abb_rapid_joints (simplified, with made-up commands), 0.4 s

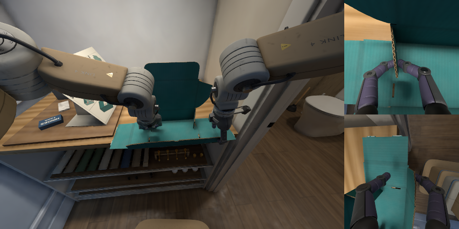R joints 132 8 -120 103 -69 19 -6, 431 -177 54, 22 -17 -96, -97 -11 -20, 50, tips 0 -34 147, 0 33 147. L joints 118 2 -114 96 -69 -7 -75, 494 97 16, 48 5 -88, 20 -98 6, 0, tips 0 -3 142, 0 -17 142. Torso joints 355. Base. Head 1 40. Camera 121 0 413, 76 1 -65, 2 -100 0
T_ROB_R: MoveAbsJ [132.4,8.3,-120.5,103.4,-68.9,18.9,-6.2], v10, fine, tool0;
T_ROB_R: g_MoveTo 50.2;
T_ROB_R: Set_thumb [0.0,-33.8,146.6];
T_ROB_R: Set_index [0.0,33.0,146.6];
T_ROB_L: MoveAbsJ [118.3,2.4,-113.7,95.9,-69.2,-7.0,-75.1], v10, fine, tool0;
T_ROB_L: g_MoveTo 0.0;
T_ROB_L: Set_thumb [0.0,-2.9,141.8];
T_ROB_L: Set_index [0.0,-17.2,142.3];
Set_torso [355.4];
Set_base [0.0,0.0,0.0];
Set_head [0.9,40.2];

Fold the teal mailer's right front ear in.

T_ROB_R: MoveAbsJ [128.3,5.1,-120.1,82.6,-70.9,27.7,0.1], v300, fine, tool0;
T_ROB_R: g_MoveTo 50.5;
T_ROB_R: Set_thumb [0.0,-33.6,146.5];
T_ROB_R: Set_index [0.0,32.9,146.5];
T_ROB_L: MoveAbsJ [116.8,2.6,-114.6,95.8,-68.0,-7.8,-75.6], v20, fine, tool0;
T_ROB_L: Set_thumb [0.0,-8.5,139.4];
T_ROB_L: Set_index [0.0,-4.7,140.0];
Set_torso [354.5];
Set_base [-0.1,-0.2,0.0];
Set_head [0.8,40.3];
